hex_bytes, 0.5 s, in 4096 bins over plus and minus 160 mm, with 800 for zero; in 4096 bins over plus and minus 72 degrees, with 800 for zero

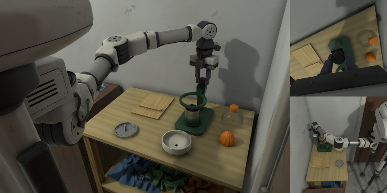R 227 426 847, 0 100 0, 77 0 -63, 34. Base. Camera 593, -3 50 87, 100 7 0

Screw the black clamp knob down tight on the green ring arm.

8007FD7F57FE7FC9FC968800800800
